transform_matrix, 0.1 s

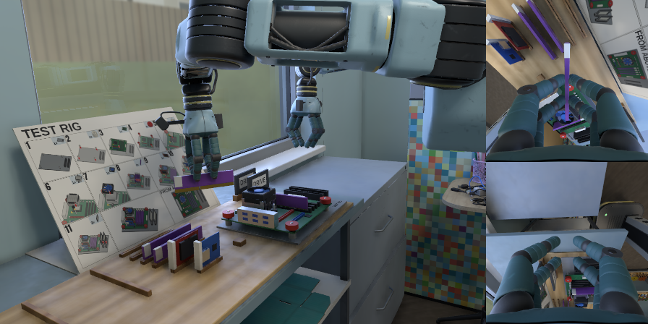R 504 -264 135, 0 13 -99, -100 2 0, 17, tips 19 -17 131, 19 16 132, -19 17 131, -19 -17 131. L 532 164 141, -8 7 -99, 81 -58 -11, 0, tips 19 8 130, 19 -8 131, -19 -8 130, -19 8 130. Base. Camera -5 783 342, 56 -80 -22, -82 -56 -5
right matrix: -0.024 -1.000 -0.001 0.504 -0.991 0.024 0.133 -0.264 -0.133 0.004 -0.991 0.135; gripper: 0.017; thumb: 0.019 -0.017 0.131; index: 0.019 0.016 0.132; middle: -0.019 0.017 0.131; ring: -0.019 -0.017 0.131
left matrix: 0.582 0.809 -0.082 0.532 0.813 -0.578 0.067 0.164 0.007 -0.105 -0.994 0.141; gripper: 0.000; thumb: 0.019 0.008 0.130; index: 0.019 -0.008 0.131; middle: -0.019 -0.008 0.130; ring: -0.019 0.008 0.130
base: 0.000 0.000 0.000

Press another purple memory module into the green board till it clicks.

right matrix: -0.024 -1.000 -0.001 0.504 -0.991 0.024 0.135 -0.264 -0.135 0.004 -0.991 0.134; thumb: 0.018 -0.016 0.131; index: 0.019 0.016 0.131; middle: -0.019 0.018 0.131
left matrix: 0.822 0.562 -0.096 0.493 0.570 -0.811 0.133 0.103 -0.003 -0.164 -0.986 0.140; thumb: 0.019 -0.015 0.116; index: 0.019 0.027 0.104; middle: -0.019 0.026 0.106; ring: -0.019 -0.025 0.106
